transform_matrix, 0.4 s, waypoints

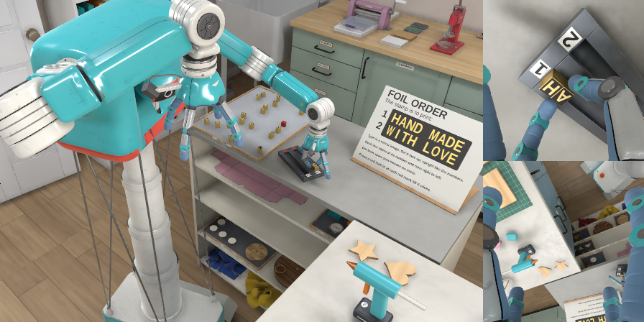R 381 -300 524, 0 0 -100, 0 100 0, 126, tips 0 -73 123, 72 0 123, 0 72 123, -72 0 123. L 487 321 37, 0 0 -100, -67 -74 0, 20, tips 0 15 124, 88 0 115, 0 -18 124, -88 0 116. Base. Camera 699 -923 990, -29 74 -61, 93 36 1
right matrix: -1.000 0.003 -0.003 0.381 0.003 1.000 0.001 -0.300 0.003 0.001 -1.000 0.524; gripper: 0.126; thumb: 0.000 -0.073 0.123; index: 0.072 0.000 0.123; middle: 0.000 0.072 0.123; ring: -0.072 0.000 0.123
left matrix: 0.738 -0.675 0.003 0.487 -0.675 -0.738 -0.002 0.321 0.004 0.000 -1.000 0.037; gripper: 0.020; thumb: 0.000 0.015 0.124; index: 0.088 0.000 0.115; middle: 0.000 -0.018 0.124; ring: -0.088 0.000 0.116
base: 0.000 0.000 0.000

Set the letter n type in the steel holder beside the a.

right matrix: -1.000 0.003 -0.002 0.381 0.003 1.000 0.001 -0.300 0.002 0.001 -1.000 0.524
left matrix: 0.738 -0.675 0.003 0.487 -0.675 -0.738 -0.002 0.322 0.004 0.000 -1.000 0.039; gripper: 0.023; thumb: 0.000 0.018 0.124; index: 0.094 0.000 0.110; middle: 0.000 -0.018 0.123; ring: -0.095 0.000 0.110
